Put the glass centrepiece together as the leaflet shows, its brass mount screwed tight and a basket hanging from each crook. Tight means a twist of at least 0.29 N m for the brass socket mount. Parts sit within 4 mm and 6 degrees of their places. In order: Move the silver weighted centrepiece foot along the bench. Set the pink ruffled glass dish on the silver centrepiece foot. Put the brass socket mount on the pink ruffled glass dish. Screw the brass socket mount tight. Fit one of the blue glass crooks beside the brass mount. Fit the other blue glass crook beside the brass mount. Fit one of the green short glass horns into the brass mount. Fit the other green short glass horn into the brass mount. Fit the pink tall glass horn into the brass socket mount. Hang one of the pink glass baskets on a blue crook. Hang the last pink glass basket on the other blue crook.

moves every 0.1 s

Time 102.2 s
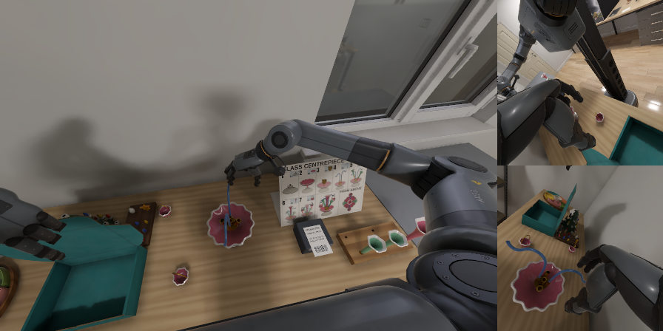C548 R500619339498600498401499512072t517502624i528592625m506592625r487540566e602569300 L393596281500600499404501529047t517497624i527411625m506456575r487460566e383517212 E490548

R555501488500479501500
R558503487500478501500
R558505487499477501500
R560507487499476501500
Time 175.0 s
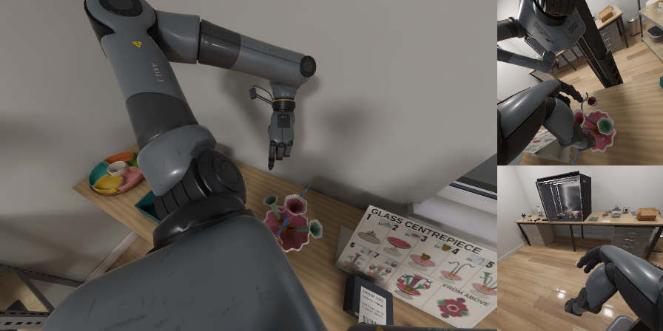C548 R552626195558576472456501410068t516504623i527589625m506589625r487540566e581521234 L520596348499600500503500600047t517497624i527411625m506456575r487460566e451517339 E565548

hold
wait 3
Li500499500m500500501
Lt500504500i501495500m500499513
Lt500510500i501488500m500488534
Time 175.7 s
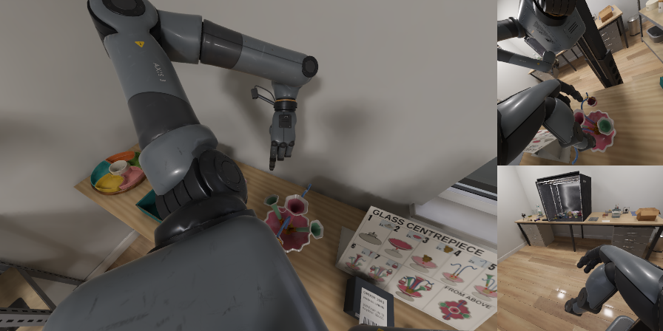C548 R552626194558576471455501411068t516504623i527589625m506589625r487540566e581521234 L521596348499600500504500600050t517499624i528408625m506456582r487460566e451517340 E565548

Lt500514499i501488500m500458546
Lt500512498i501489498m500445535
Lm500450516
Lm500472502
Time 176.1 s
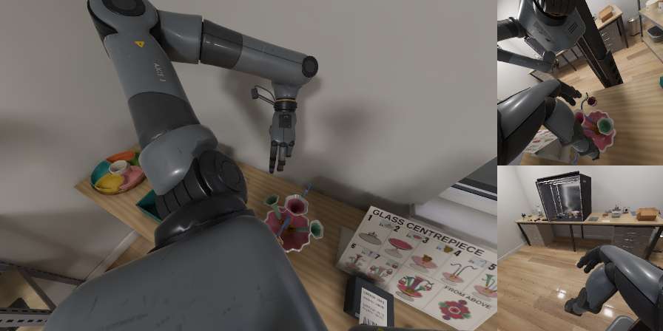C548 R552626194558576471455501411068t516504623i527589625m506589625r487540566e581521234 L521596348499600500504500600096t516512622i529397624m506400625r487460566e451517340 E565548

Lm500488500
hold
Lm500498500
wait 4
L500502501t501497501i500499500m500501500
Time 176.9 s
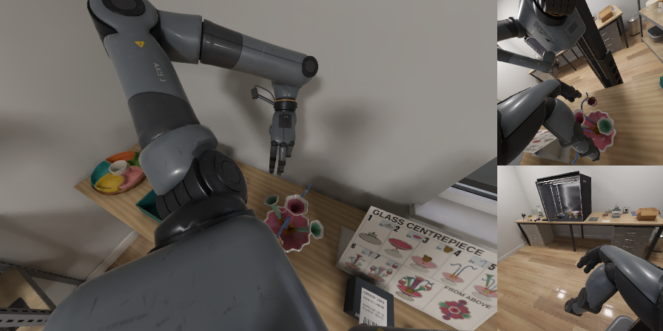C548 R552626194558576471455501411068t516504623i527589625m506589625r487540566e581521234 L521596348499600500504500600096t516513622i529396624m506393625r487460566e451517340 E565548

L497510504t500489502i500505501m500506500
L494521509500501501500i499511501m500512500
L491535516500503503500t500492501i499511500m500511500
L489546522501506505500t500495500i500503499m500504500
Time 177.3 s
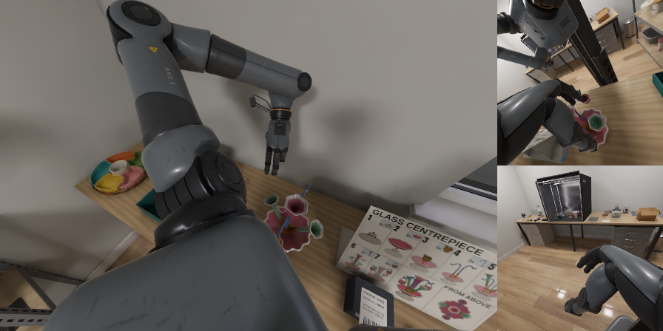C548 R552626194558576471455501411068t516504623i527589625m506589625r487540566e581521234 L517608353496600500507501600079t517502624i528407625m506404625r487460566e454520343 E565548

L488552525501510507500i500502500m500504500
L487554525502513510500t500496500
L487555524504516513500t500488501i499507501m500508500r500500498
L487555524505518515500t500499500i500499500m500500499r500500501
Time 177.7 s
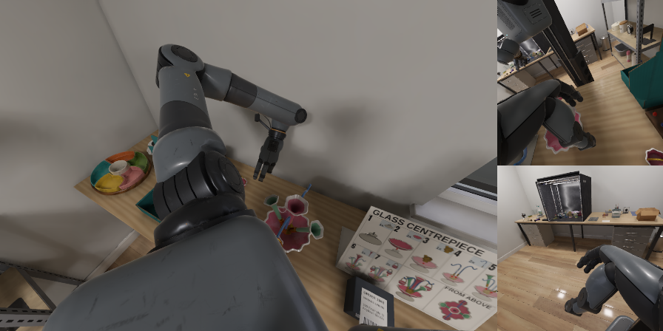C548 R552626194558576471455501411068t516504623i527589625m506589625r487540566e581521234 L511632364480598505527501596068t517494624i527410625m506409625r487460565e462537352 E565548

L487555523507521517500i500499500m500501500r500500501
L487556523510524518500i500498499m500498500
L487556523512526518500e529550503
L487555522514526518500e528546498
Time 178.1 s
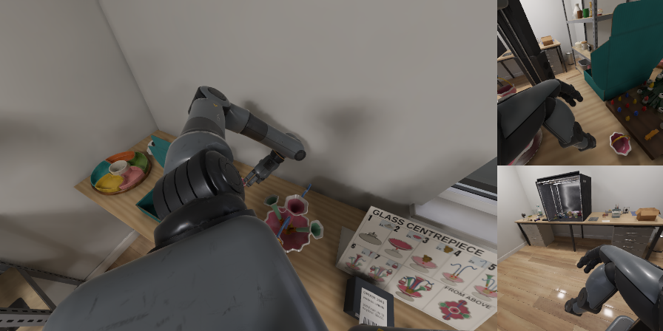C548 R552626194558576471455501411068t516504623i527589625m506589625r487540566e581521234 L504656375460587528559501581073t517498624i528409625m506408625r487460567e474560356 E565548

L486553521514524515500t500501500e524544494
L485550519513520512500e519540491
L487538515509513507500
L492525511
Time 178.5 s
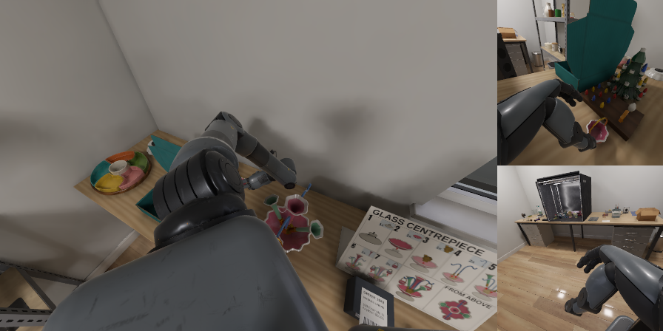C548 R552626194558576471455501411068t516504623i527589625m506589625r487540566e581521234 L498674383457575550577501564074t517499624i528409625m506408625r487460567e483577353 E565548

L496512506502502500500
hold
hold
hold
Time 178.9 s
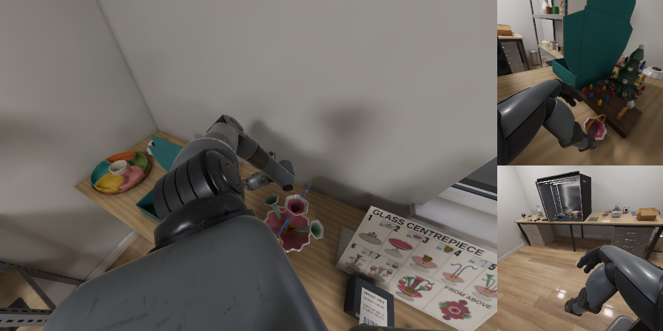C548 R552626194558576471455501411068t516504623i527589625m506589625r487540566e581521234 L497676384457574552577500563074t517499624i528409625m506408625r487460567e483579352 E565548

hold
hold
L497509505500499500500
L494519509500498500500
L493524510499498500500
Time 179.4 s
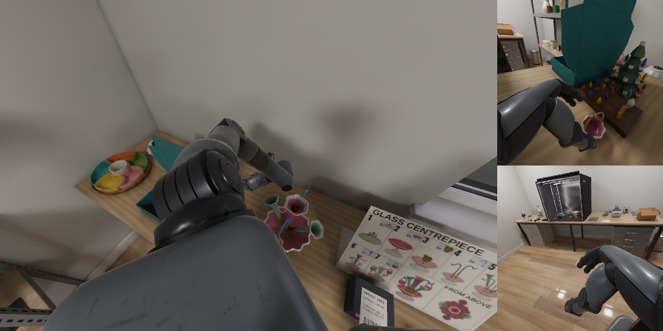C548 R552626194558576471455501411068t516504623i527589625m506589625r487540566e581521234 L496680386457574551576500565074t517499624i528409625m506408625r487460567e485582351 E565548

L492524510
L492522509
L492519509
L492516509
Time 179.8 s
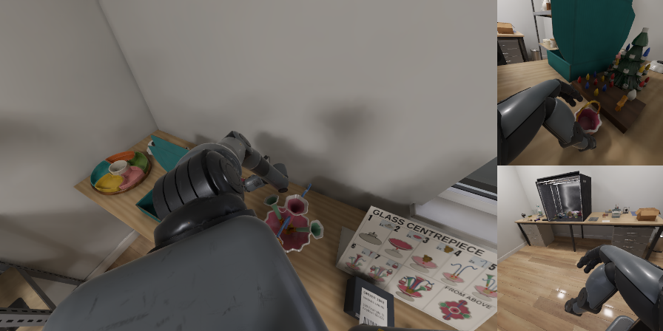C548 R552626194558576471455501411068t516504623i527589625m506589625r487540566e581521234 L492690391456575550576501565074t517499624i528409625m506408625r487460567e489590346 E565548

L492513509
L495507505
L499502501
L500500500
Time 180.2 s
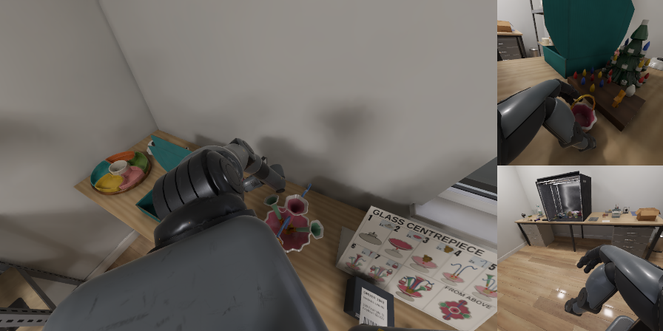C548 R552626194558576471455501411068t516504623i527589625m506589625r487540566e581521234 L490694393456575550576501565074t517499624i528409625m506408625r487460567e491593344 E565548

Lt500498500i500503500m500503500
Lt500495500i499506500m500505500
hold
Lt500495500i499506500m500505500
Lt500496500i499505500m500505500
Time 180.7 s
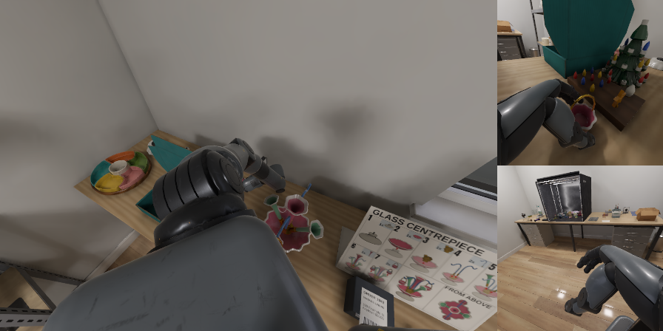C548 R552626194558576471455501411068t516504623i527589625m506589625r487540566e581521234 L490694393456575550576501565064t517494624i527415625m506413625r487460567e491593344 E565548

Lt500496500i500505500m500505500
Lt500496500i500505500m500505500
Lt500496500i500505500m500505500
Lt500496500i500505500m500505500
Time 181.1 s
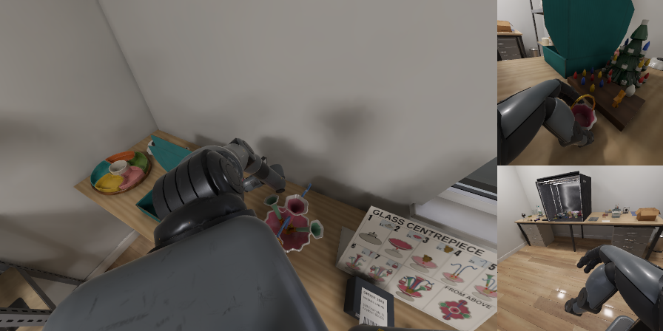C548 R552626194558576471455501411068t516504623i527589625m506589625r487540566e581521234 L490694393456575550576501565053t517489624i526421625m506419625r487460567e491593344 E565548

Lt500496500i500505500m500505500
Lt500496500i500505500m500505500
Lt500501500i500499500m500505500
Li500499500m500505500
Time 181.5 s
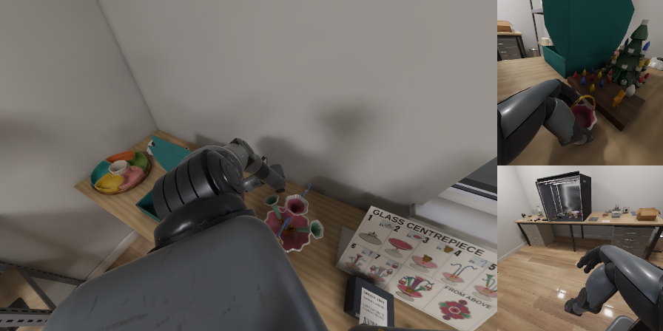C548 R552626194558576471455501411068t516504623i527589625m506589625r487540566e581521234 L490694393456575550576501565047t517488624i526424625m506424625r487460567e491593344 E565548

Lt500494499i500503499m500502499r500500499
Lt501486498i499507499m500503498r500500497
Lt501481498i499509499m500505498
L500498500m500507498r500500497
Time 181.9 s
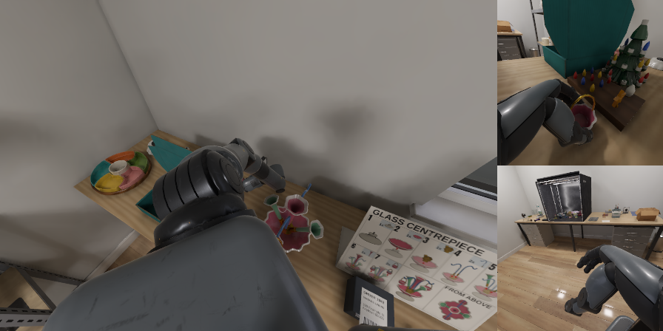C548 R552626194558576471455501411068t516504623i527589625m506589625r487540566e581521234 L490694393456575550576501565045t517486623i526425624m506425624r487460565e491593344 E565548

L500490500i499509499m500508498r500500497
L499480500r500500497
L499476500r500500497
L500479500
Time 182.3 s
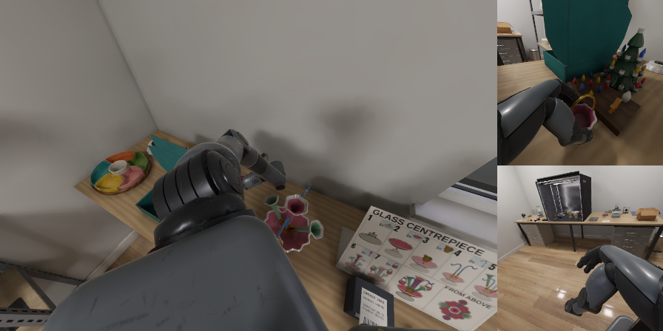C548 R552626194558576471455500411068t516504623i527589625m506589625r487540566e581521234 L490687393456575550576500565044t516486623i526425625m506425624r487460561e486587348 E565548

L500488500r500500497
hold
hold
Lr500499499
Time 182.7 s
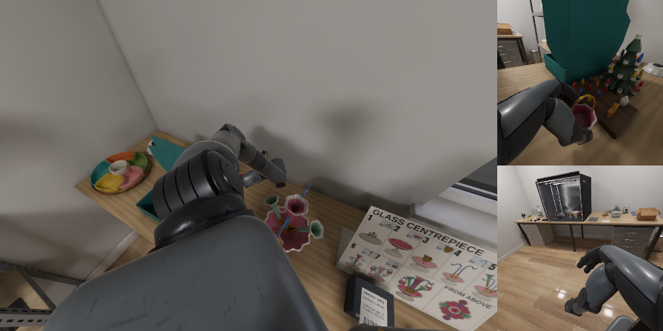C548 R552626194558576471455500411068t516504623i527589625m506589625r487540566e581521234 L490684393456575550576501565044t516486623i526425625m506425624r487460558e485585350 E565548

L500497499
L500487499
L500475500501502500500r500499499
L499461501501509500500
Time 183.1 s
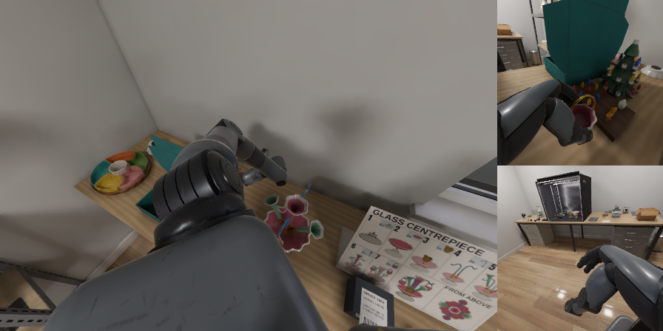C548 R552626194558576471455500411068t516504623i527589625m506589625r487540566e581521234 L490678393457574551577500564044t516486623i526425625m506425624r487459557e482580352 E565548

L498450500500517500500e472451513
L500449499500525500500e472450509
L505455498500531500500e473456503
L510464495500534500500e479463500
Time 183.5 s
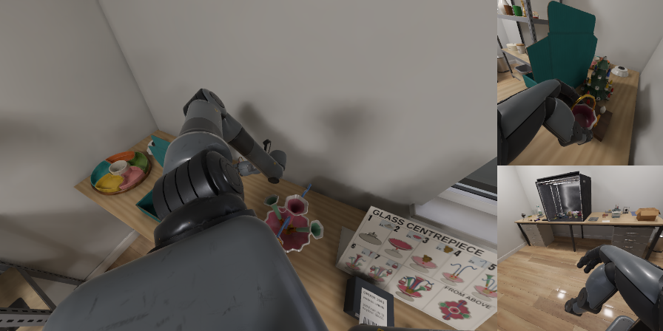C548 R552627194558576471455500411068t516504623i527589625m506589625r487540566e581521234 L491658394478574563594500533044t516486623i526425625m506425624r487458557e470560356 E565548

L515471494500535500500e480468497
L521477492500535500500e484475496
L524481491501535500500e485480495
L527485490501536500500e488482495
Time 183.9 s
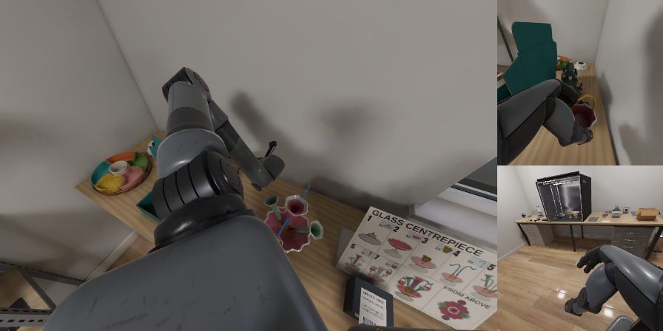C548 R552627194558576471455500411068t516504623i527589625m506589625r487540566e581522234 L501647391513574566598500480044t516486623i526425625m506425624r487458557e462548354 E565548

L528488489501535500500e489484495
L532489489500535499500
L533491489500535500500
L534493489501536500500
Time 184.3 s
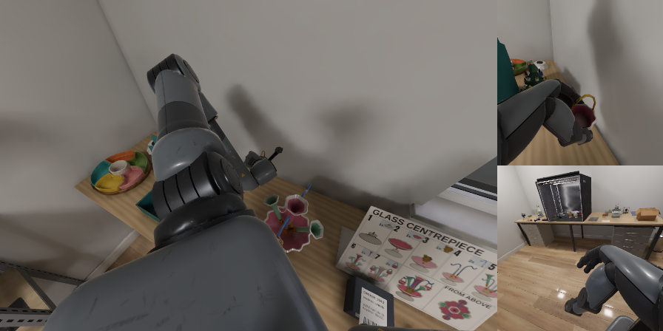C548 R552626194558576471455501411068t516504623i527589625m506589625r487540566e581521234 L516641385544574550574500433044t516486623i526425625m506425624r487458557e458541352 E565548

L535495489500536499500
L534497489500536499500
L534498489500536499500
L533500490500536499500
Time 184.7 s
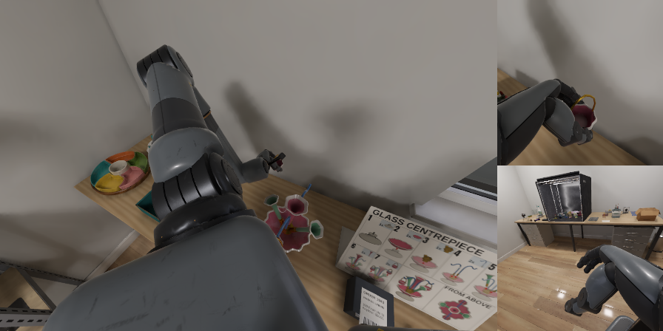C548 R552626194558576471455501411068t516504623i527589625m506589625r487540566e581521234 L532640379564574520529500404044t516486624i526425625m506425624r487458557e456537350 E565548

L532501491500536499500
L528503492500533500500
L524505493500530500500
L519505495499525500500
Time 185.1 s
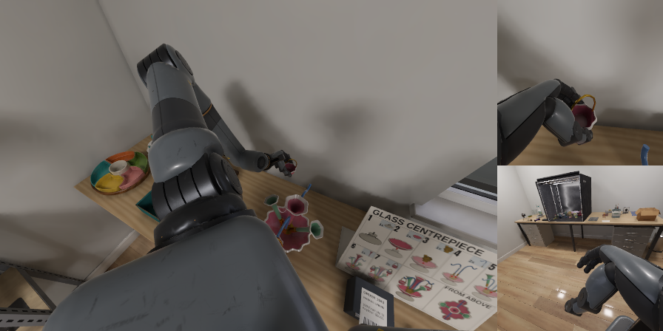C548 R552626194558576471455501411068t516504623i527589625m506589625r487540566e581521234 L544641373566574487479501402044t516486624i526425625m506425624r487458557e456537350 E565548

L514505497499520500500
L511505498500516500500
L509505498500514500500
L508504498500513500500
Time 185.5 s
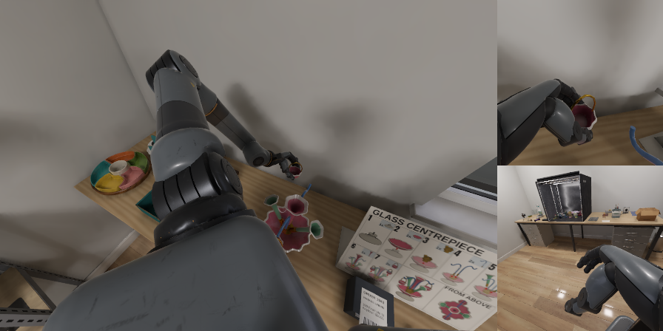C548 R552626194558576471455501411068t516504623i527589625m506589625r487540566e581521234 L549643371560573469454500411044t516486624i526425625m506425624r487458557e459540352 E565548

L507505498500512501500
L507506497500512501500
L508508496500514500500t502483498m500507499r500499499
L508511495500514500500
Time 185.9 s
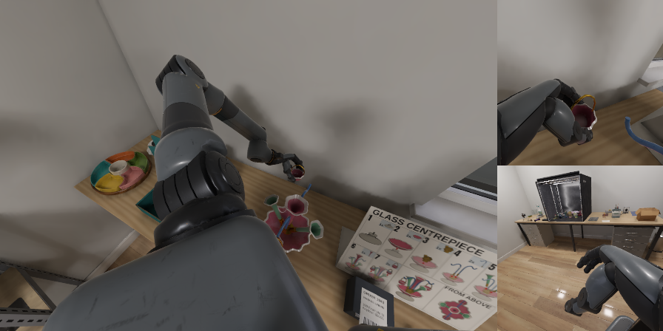C548 R552626194558576471455501411068t516504623i527589625m506589625r487540566e581521234 L552646370553574458438500422044t516486624i526425625m506425624r487458557e462543354 E565548

L508513493500513501500
L508517491500510501500
L510518488500508500500
L514512482
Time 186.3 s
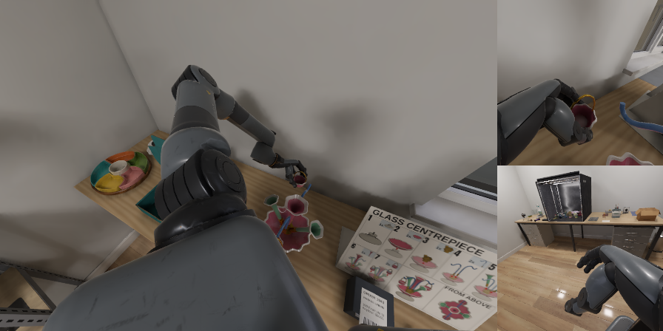C548 R552626194558576471455501411068t516504623i527589625m506589625r487540566e581521234 L556653365545573449426500433044t517486624i526425625m506425625r486457556e468549356 E565548

L517504477501501500500
L516500476
L514499480
L508499489
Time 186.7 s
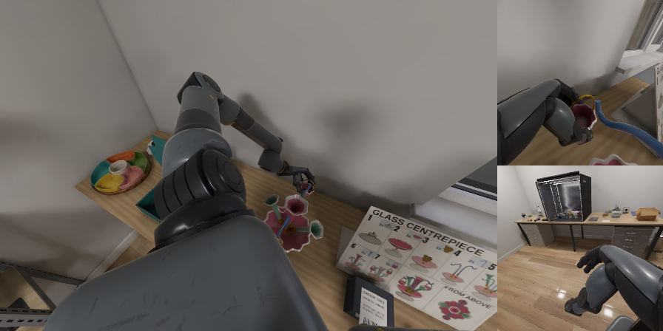C548 R552626194558576471455501411068t516504623i527589625m506589625r487540566e581521234 L563654356545574450425500434044t517486624i526425625m506425625r486457556e470552356 E565548

L502499496
L500499500
hold
L500499500
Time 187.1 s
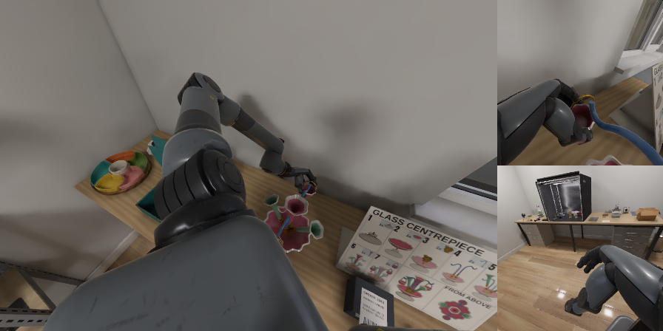C548 R552626194558576471455500411068t516504623i527589625m506589625r487540566e581521234 L564654355545574450425500434044t517486624i526425625m506425625r486457556e470552356 E565548

L499495498
L497491496501501501500
L495491493
L493495490
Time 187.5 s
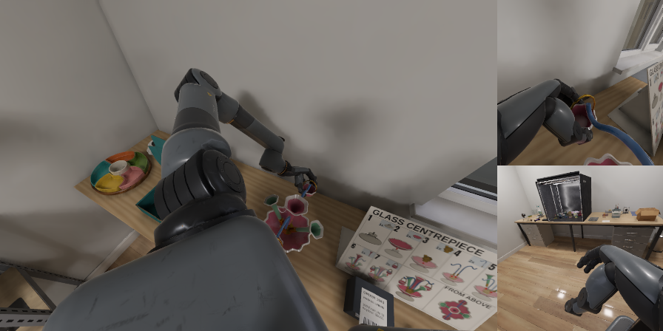C548 R552626194558576471455500411068t516504623i527589625m506589625r487540566e581521234 L563652354544575450425500434044t517486624i526425625m506425625r486457556e468550356 E565548

L491498489
L491501489
L493506492
L496510494
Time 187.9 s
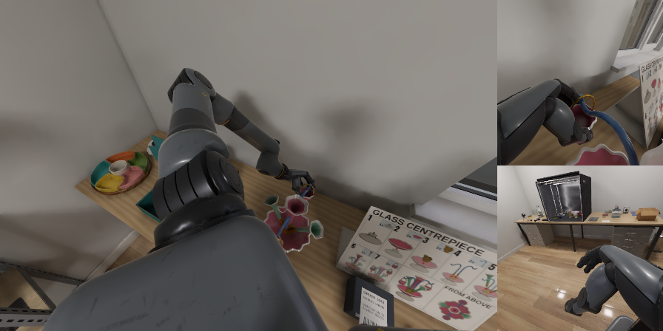C548 R552626194558576471455501411068t516504623i527589625m506589625r487540566e581521234 L559652349544575450425500434044t517486624i526425625m506425625r486457556e465550355 E565548

L499511496
L499511498
L499507499
L500502499
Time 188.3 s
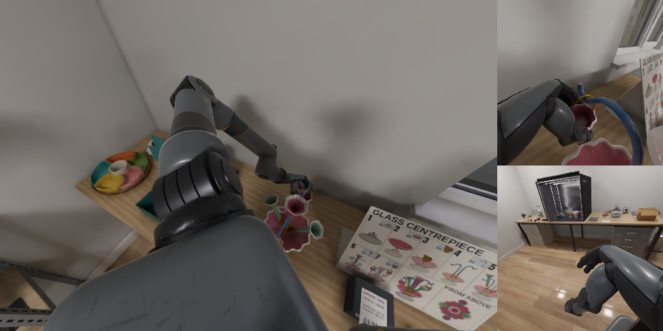C548 R552626194558576471455500411068t516504623i527589625m506589625r487540566e581521234 L558657348544575450425500434044t517486624i526425625m506425625r486457556e465554355 E565548

hold
hold
Lt501492499i500505499m500504499
L500499501t501500500i500501500m500501500
Lt500501500i500499500m500499500
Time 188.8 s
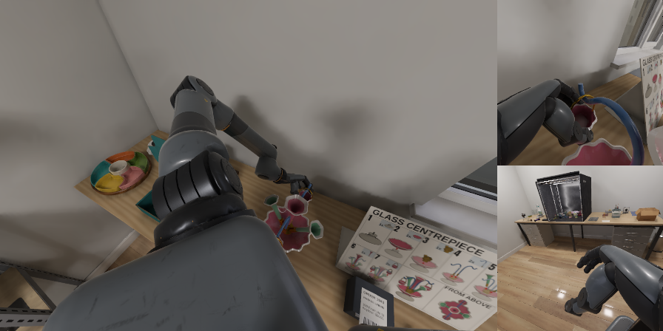C548 R552626194558576471455501411068t516504623i527589625m506589625r487540566e581521234 L559657348544575450425500434046t517488624i526425625m506425625r486457556e465554355 E565548

L499498501t500501500i500498500m500498500
Lt500501500i500497500m500497500
Lt500502500i500497500m500497500
Lt500507500i501491500m500491500r500501504
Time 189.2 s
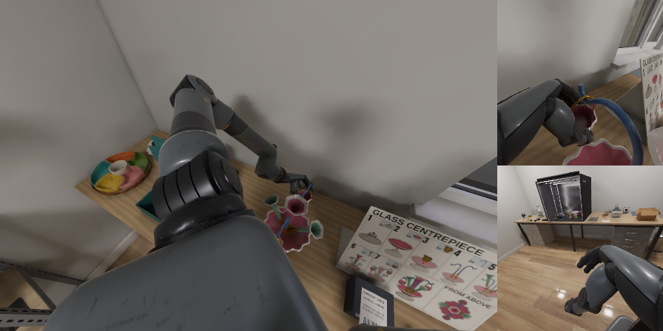C548 R552626194558576471455501411068t516504623i527589625m506589625r487540566e581521234 L558656349544575450425500434051t517489624i526421625m506421625r486457556e465553355 E565548

Lt500508500i501489500m500489500r500503506
Lt500506500r500503507
Lt500502500r500501506
L499499500r500500505
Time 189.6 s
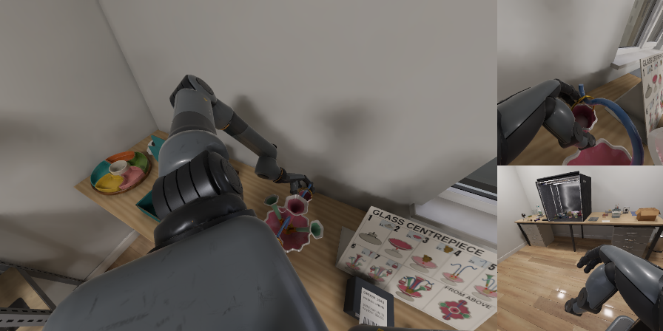C548 R552626194558576471455501411068t516504623i527589625m506589625r487540566e581521234 L558656349544575450425500434068t517496624i527411625m506411625r487460564e465553355 E565548

L495493504501500500500
L491486509
L487478514
L483473518
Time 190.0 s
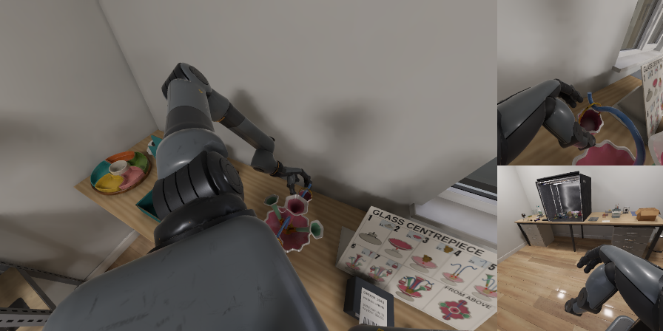C548 R552626194558576471455500411068t516504623i527589625m506589625r487540566e581521234 L554649353544575451425501434068t517496624i527411625m506411625r487460566e463547354 E565548

L478471521
L472474522
L461479525
L452485526
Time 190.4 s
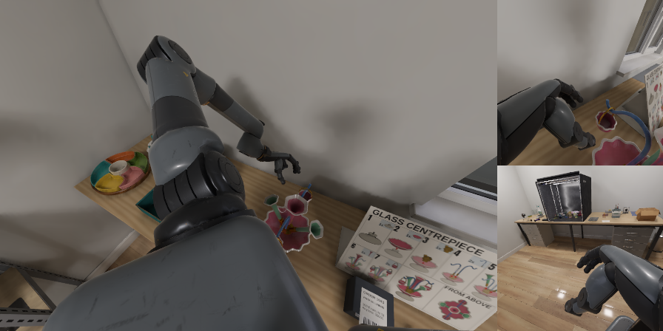C548 R552626194558576471455500411068t516504623i527589625m506589625r487540566e581521234 L539638364544575451425501434068t517496624i527411625m506411625r487460566e457534350 E565548

L449489526
L452491524
L464493518
L477495512500501501500
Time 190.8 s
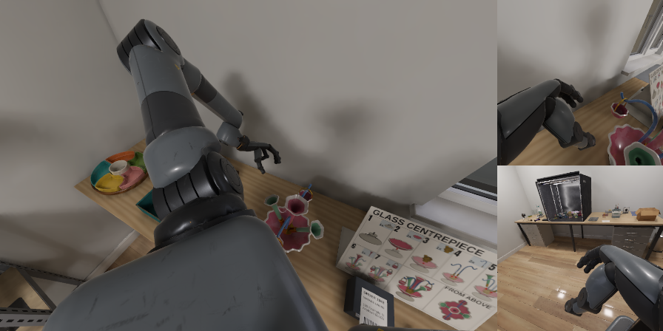C548 R552626194558576471455501411068t516504623i527589625m506589625r487540566e581521234 L521634373544575451425501434068t517496624i527411625m506411625r487460566e454527346 E565548

L490498505
L498499501500500500500
hold
hold
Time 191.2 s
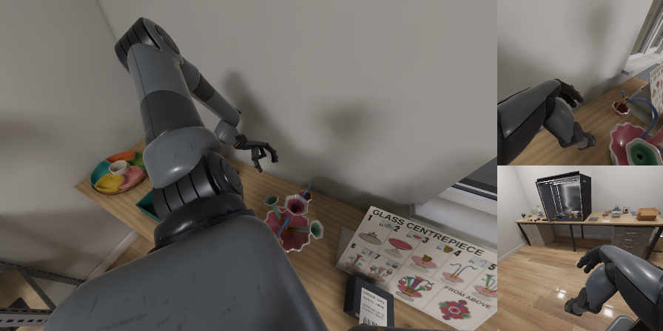C548 R552626194558576471455501411068t516504623i527589625m506589625r487540566e581521234 L519634374543575451424500435068t517496624i527411625m506411625r487460566e453526346 E565548

hold
hold
hold
L500500500
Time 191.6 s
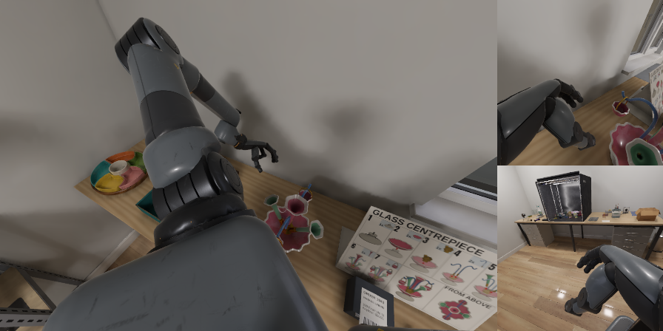C548 R552626194558576471455501411068t516504623i527589625m506589625r487540566e581521234 L519634374543575451424500435068t517496624i527411625m506411625r487460566e453526346 E565548

hold
hold
hold
hold
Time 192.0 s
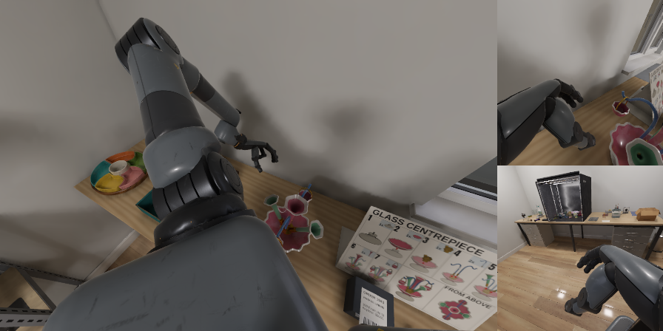C548 R552626194558576471455501411068t516504623i527589625m506589625r487540566e581521234 L519634374543575451424500435068t517496624i527411625m506411625r487460566e453526346 E565548

done
